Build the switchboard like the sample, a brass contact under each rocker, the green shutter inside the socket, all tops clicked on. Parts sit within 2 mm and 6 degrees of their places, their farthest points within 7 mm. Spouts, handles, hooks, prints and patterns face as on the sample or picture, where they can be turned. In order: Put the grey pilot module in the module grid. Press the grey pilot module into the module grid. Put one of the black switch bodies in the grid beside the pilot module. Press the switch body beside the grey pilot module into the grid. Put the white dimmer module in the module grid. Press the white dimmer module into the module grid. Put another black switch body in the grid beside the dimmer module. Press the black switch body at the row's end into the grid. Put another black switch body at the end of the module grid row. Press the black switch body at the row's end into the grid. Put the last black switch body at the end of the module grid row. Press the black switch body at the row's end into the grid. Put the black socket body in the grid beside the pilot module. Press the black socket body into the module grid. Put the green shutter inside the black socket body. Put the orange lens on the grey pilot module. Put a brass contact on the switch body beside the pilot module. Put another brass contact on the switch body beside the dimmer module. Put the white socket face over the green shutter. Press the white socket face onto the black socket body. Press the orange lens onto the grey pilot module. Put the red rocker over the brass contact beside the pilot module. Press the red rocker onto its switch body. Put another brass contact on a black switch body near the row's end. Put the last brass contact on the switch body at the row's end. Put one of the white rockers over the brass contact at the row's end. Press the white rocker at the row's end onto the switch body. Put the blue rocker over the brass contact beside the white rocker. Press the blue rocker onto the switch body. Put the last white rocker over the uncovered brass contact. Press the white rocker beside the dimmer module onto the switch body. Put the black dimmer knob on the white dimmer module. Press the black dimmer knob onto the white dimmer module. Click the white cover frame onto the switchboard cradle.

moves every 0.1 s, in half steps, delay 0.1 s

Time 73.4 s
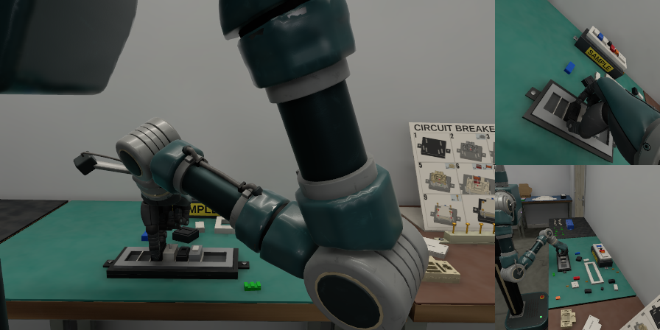C511 R461563403500600501499499600021t515521624i515571625m507545563r490542556l478542551e528536332

R497508499
R499512498
R499510498
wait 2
R499504498t500509498i501492498
R499502498t501500500i500499500
R499500498t500499500i500501500
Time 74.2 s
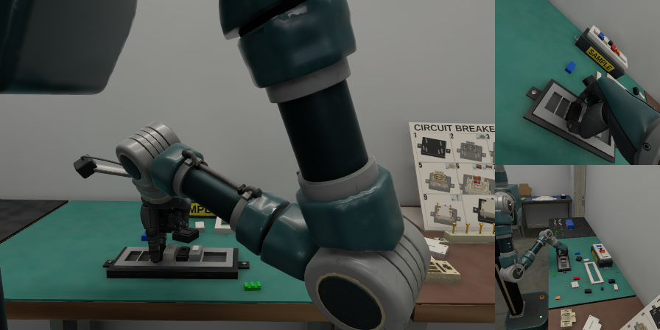C511 R461564403500600501499499600023t515520624i515571625m507545563r490542556l478542551e529536332

R499498498t500499500i500501500
R497492499t500498500i500502500
R497482499t500498500i500502500
R497472499t500496500i500505500m500499504r500500503l500499503
R498470501t500497500m500498507r500499504
R497480518m500498507r500498507l501498506
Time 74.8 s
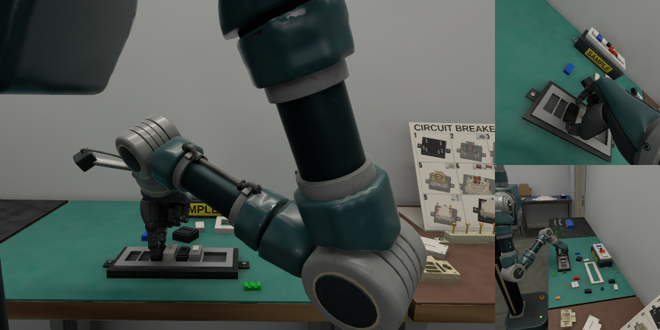C511 R461560403500600501499499600029t515516624i514576625m507544565r490542558l478541552e528537334

R496494531500502500500m499500506l501499503
R496502525499502498500m499500505r500500504l500500503
R496506508499502498500r500500502l500500502
R497516497m500500502r500500502e506498500
R499524496
